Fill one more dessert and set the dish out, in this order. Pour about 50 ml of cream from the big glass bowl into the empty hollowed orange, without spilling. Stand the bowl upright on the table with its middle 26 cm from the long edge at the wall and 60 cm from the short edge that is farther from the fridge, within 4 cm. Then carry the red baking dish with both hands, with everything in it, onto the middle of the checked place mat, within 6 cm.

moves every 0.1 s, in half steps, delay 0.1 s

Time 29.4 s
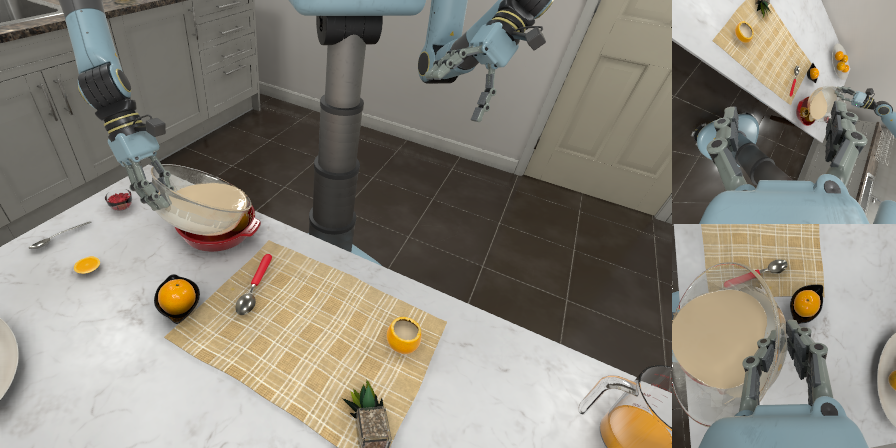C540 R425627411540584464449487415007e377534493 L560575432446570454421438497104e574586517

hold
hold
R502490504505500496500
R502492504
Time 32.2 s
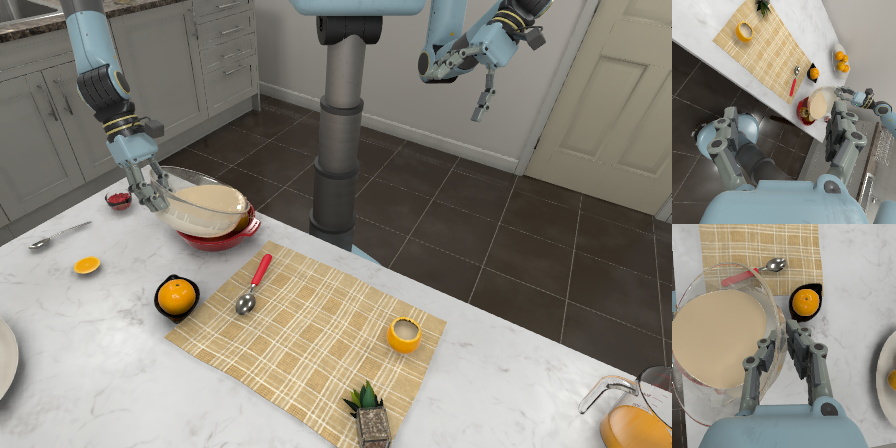C540 R424628411540584463450486415007e378535494 L560575432446570454421438497104e574586517

R504490505
R505490506
hold
R505490506
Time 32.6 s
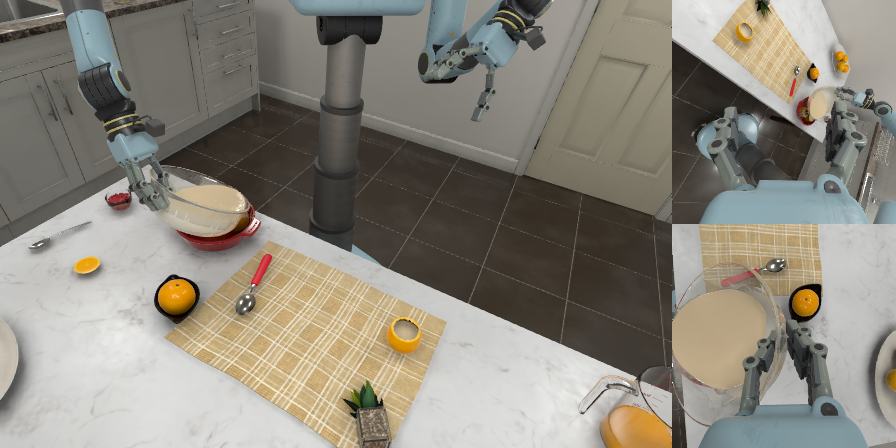C540 R424627411539584463450486415007e377534493 L560575432446570454421438497104e574586517

R505490506
R505488506505500496500
hold
R504490505
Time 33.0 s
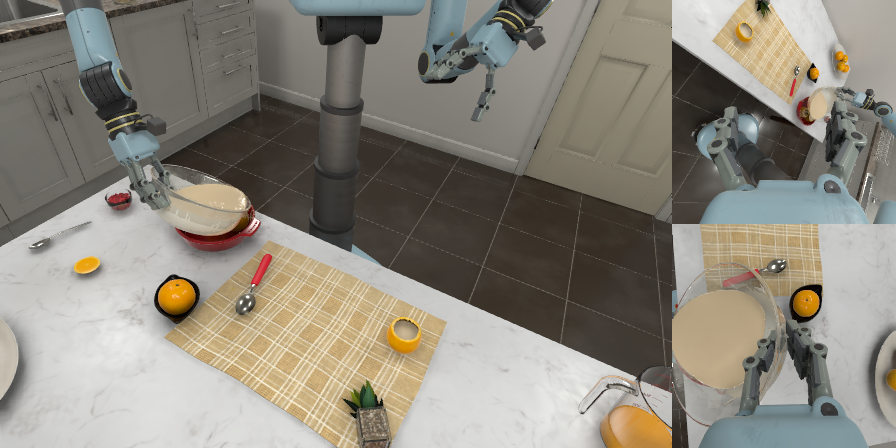C540 R424627412539584462450485415007e377533493 L560575432446570454421438497104e574586517

hold
R504490505
R504492505
hold
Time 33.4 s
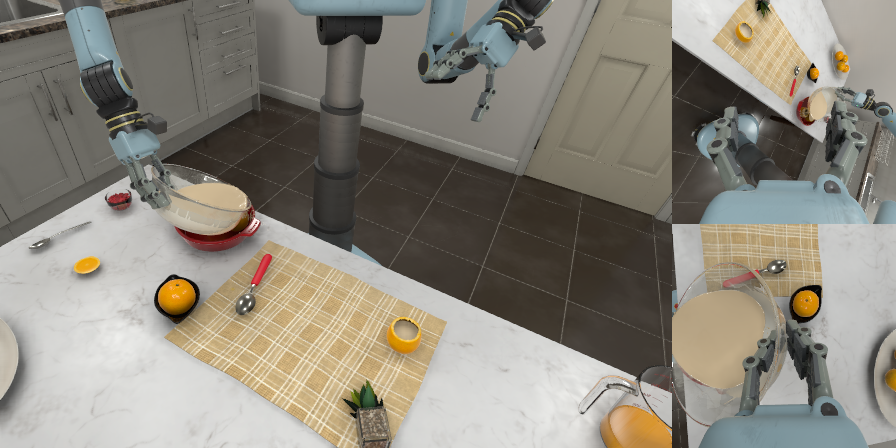C540 R425626412539584462450485415007e376532493 L560575432446570454421438497104e574586517

hold
hold
hold
hold
